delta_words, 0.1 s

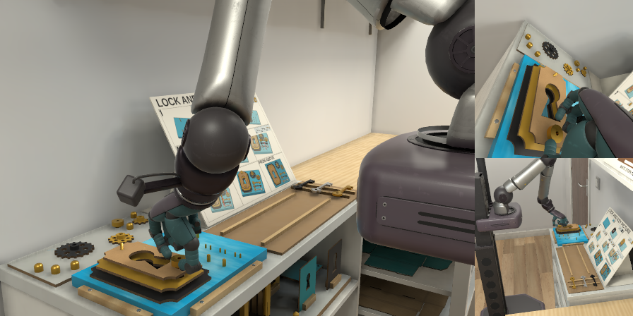R -87 298 614, 9 99 9, -62 -2 79, 18, tips 17 23 106, 17 70 108, 6 43 74, -10 40 66, -22 39 59. Base. Camera 346, 0 22 98, 100 0 0

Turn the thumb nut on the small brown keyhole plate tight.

R near 2 tipnear 1 ccw 39 tipleft 1 close 1t500499500i500500500m500500500r500500500l500500500 B500500500
